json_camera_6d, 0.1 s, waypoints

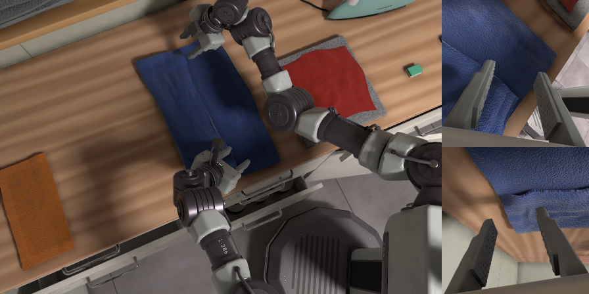R -96 -286 1146, -53 25 81, 35 94 -6, 50. L 45 26 1064, 51 -30 81, 78 55 -28, 50. Camera 1097, 0 -27 -96
{"right": {"position": [-0.096, -0.286, 1.146], "rotation": [0.772, -0.253, 0.583, 0.349, 0.935, -0.056], "gripper": 0.050}, "left": {"position": [0.045, 0.026, 1.064], "rotation": [0.362, -0.776, -0.516, 0.782, 0.554, -0.285], "gripper": 0.050}}

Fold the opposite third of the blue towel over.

{"right": {"position": [-0.039, -0.316, 1.157], "rotation": [0.791, -0.210, 0.575, 0.368, 0.914, -0.171], "gripper": 0.050}, "left": {"position": [0.091, 0.020, 1.068], "rotation": [0.427, -0.730, -0.534, 0.763, 0.608, -0.221], "gripper": 0.050}}
